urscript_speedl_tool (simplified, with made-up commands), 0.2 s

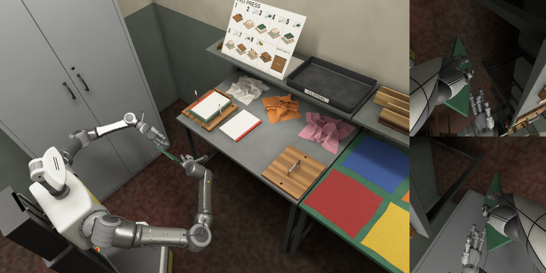R -305 1267 986, -47 -17 87, -10 98 14, 21, tips 30 104 101, 28 155 104, 6 128 133, -15 160 101. L -426 1267 1108, 86 -18 -48, -15 -98 9, 21, tips 30 -105 101, 29 -155 105, 6 -128 133, -16 -166 93. Base. Camera 2050, -10 76 64, 99 14 0

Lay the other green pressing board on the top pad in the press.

right: speedl(in_tool([-0.001, -0.082, 0.013, 0.00, 0.00, 0.00]), a=5)
right: rq_move(202)
right: set_thumb([0.000, 0.000, 0.000])
right: set_index([0.000, 0.000, 0.000])
right: set_middle([0.000, 0.000, 0.000])
right: set_ring([0.000, 0.000, 0.000])
left: speedl(in_tool([-0.003, 0.083, 0.019, 0.00, 0.00, 0.00]), a=5)
left: rq_move(204)
left: set_thumb([0.000, 0.000, 0.000])
left: set_index([0.000, 0.000, 0.000])
left: set_middle([0.000, 0.000, 0.000])
left: set_ring([0.000, 0.000, 0.000])
set_base([0.000, 0.000, 0.00])
